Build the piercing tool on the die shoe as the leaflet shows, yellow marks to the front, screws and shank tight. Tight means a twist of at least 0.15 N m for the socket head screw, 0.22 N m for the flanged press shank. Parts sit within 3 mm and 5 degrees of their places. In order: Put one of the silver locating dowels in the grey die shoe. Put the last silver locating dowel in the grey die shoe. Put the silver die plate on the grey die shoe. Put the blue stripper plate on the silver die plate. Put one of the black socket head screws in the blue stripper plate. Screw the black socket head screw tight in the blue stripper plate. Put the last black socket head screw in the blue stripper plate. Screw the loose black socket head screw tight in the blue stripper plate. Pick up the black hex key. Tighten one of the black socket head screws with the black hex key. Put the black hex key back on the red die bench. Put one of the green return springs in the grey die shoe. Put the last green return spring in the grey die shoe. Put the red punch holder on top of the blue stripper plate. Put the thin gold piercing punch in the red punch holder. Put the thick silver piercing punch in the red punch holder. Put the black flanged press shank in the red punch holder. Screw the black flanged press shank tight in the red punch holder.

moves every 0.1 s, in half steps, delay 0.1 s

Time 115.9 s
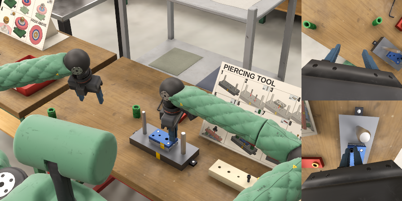C536 R509767562500600500460500408012e602723477 L434740587508595529596500472068e307712558

R500498496500500500514
R500498496500500500513
hold
R500496498
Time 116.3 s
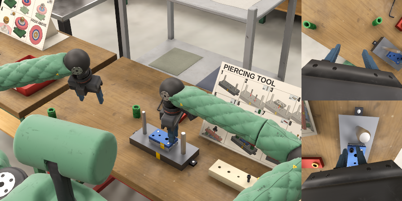C536 R509768561500600500460500408025e602723477 L434740587508595529596500472068e307712558

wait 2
R504486500
R509466505500498500500
R529452508500482500500
R558446507500456502500
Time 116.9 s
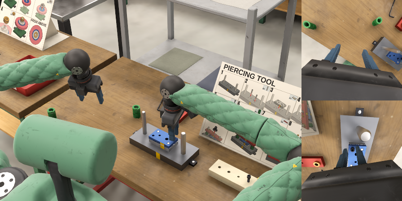C536 R510765562501600500461500408025e602721477 L434740587508595529596500472068e307712558

R577454493500434500500
R582464476500418500500
R576476459500412500500
R571484448500410500500
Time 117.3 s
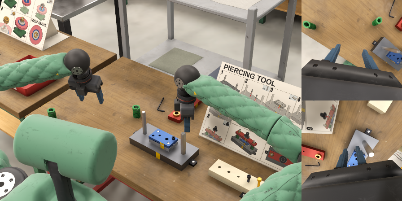C536 R524756561500600500503500400025e608718469 L434740587508595529596500472068e307712558

R570488440500408500500e543504431
R566490440500410500500
R564494437500410500500
R563498433500410500500
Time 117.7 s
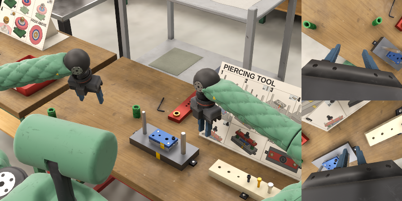C536 R538753550500600500564500423025e617718454 L434739587508595529596500472068e307711558

R561500433500410500500
R561502431500410500500
R559506431500410500500
R557506430500412498500
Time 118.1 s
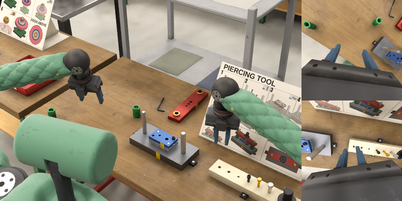C536 R551754536499600500598501479025e625722436 L434740587508595529596500472068e307712558

R557510428500408498500
R553512430498410500500e520510420
R551520430498416500500
R546524439500428500500
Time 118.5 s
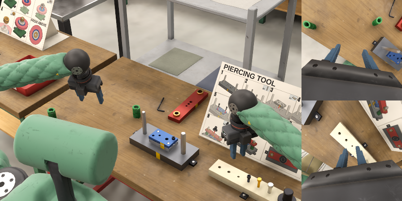C536 R563756522500600500590500543025e630724418 L434740587508595529596500472068e307712557

R534530454500448500500
R519534474500474500500
R505528491
hold
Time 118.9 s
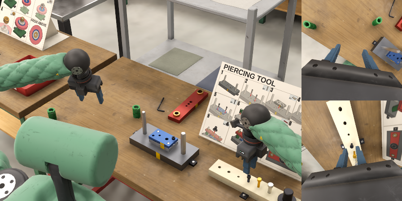C536 R570763513500600500568500573025e632728405 L434739587508595529596500472068e307712557

hold
R498496498500500500500
hold
hold
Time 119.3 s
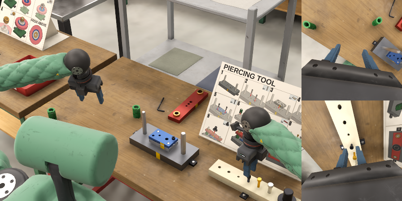C536 R570765513500600500568500573025e632728404 L434740587508595529596500472068e307712558

hold
R500508498
R500516498
R500520496
R500518496
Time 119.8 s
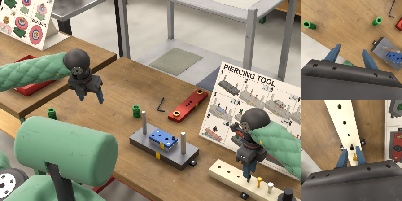C536 R570766513500600500568500573025e632729404 L434740587508595529596500472068e307712558

R500514498
R500508498
hold
hold
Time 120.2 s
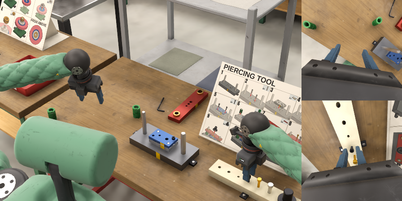C536 R570770513500600500568500573025e632731404 L434740587508595529596500472068e307712558

hold
R500498498500500500475
hold
hold
hold
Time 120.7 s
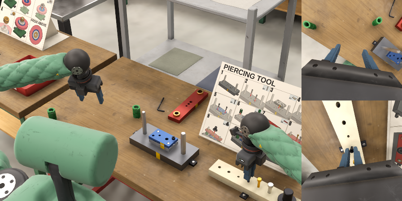C536 R570770513500600500568500573013e632731404 L434740587508595529596500472068e307712558

hold
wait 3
R500472498
R494448501500494500500
R462440513500470500500e494478552
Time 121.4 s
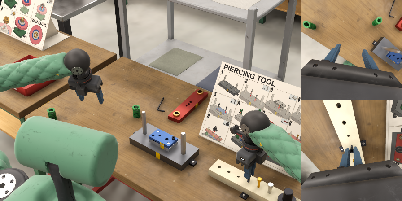C536 R570766513500600500568500574012e632730404 L434740587508595529596500472068e307712558

R426452527500442500500e488478583
R405462539500420500500
R398472542500410500500
R400476542500408500500
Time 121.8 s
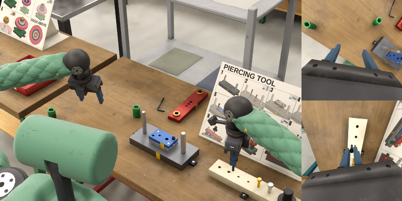C536 R555757519500600500529500596012e630725418 L434740587508595529596500472068e307712557

R402478542500410500500
R402482542500410502500e462482608
R400484544500406502500e459458602
R404484547502408500500e456466597
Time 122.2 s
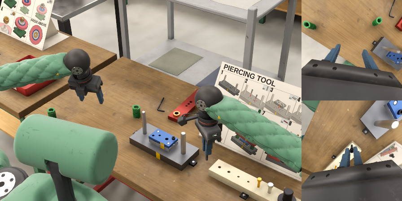C536 R534754529500600499463501593012e623723441 L434740587508595529596500472068e307712558

R403486548502408500500e447490604
R405490551500410500500e441506606
R405490553500408500500e435506605
R407494555500406500500e431506600
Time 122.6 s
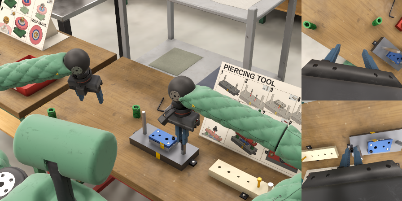C536 R513752540500600499413501550012e613718462 L434739587508595529596500472068e307712558

R410494559502408502500e431470588 Le505506505
R417496566502410502500e430462580
R425500571502412500500
R449508572502428500500
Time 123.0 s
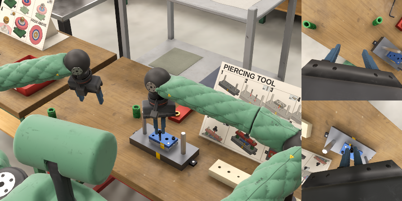C536 R495751554500600499401500485012e599713480 L434740587508595529596500472068e307712558

R474516567502448500500
R498522548502470500500
R507520525502488500500
R509512507
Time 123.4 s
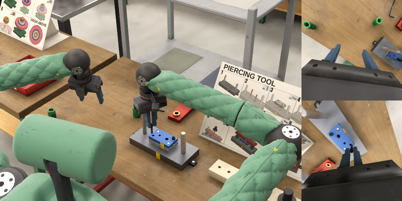C536 R490755567500600500411500454012e589716491 L434740587508595529596500472068e307712558

hold
hold
hold
R502500498
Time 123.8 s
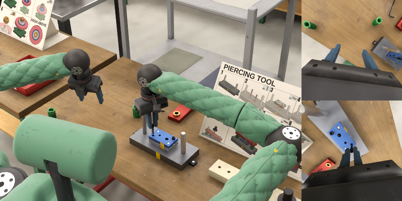C536 R490756567500600500411500454012e589717491 L434739587508595529596500472068e307712558

R502504498
R502506498
R500506496
R500506496
